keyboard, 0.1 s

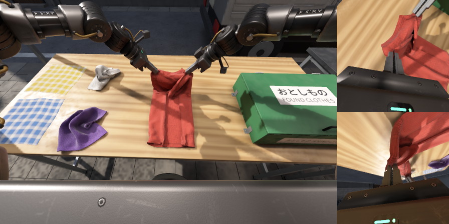R 98 385 500, -58 79 21, -35 0 -94, 3. L -65 386 507, 59 79 16, 27 0 -96, 3. Base. Head 0 56. Camera 1318, 0 83 56, 100 0 0

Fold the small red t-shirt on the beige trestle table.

R> r1 s3 x3 L> r1 s3 x3
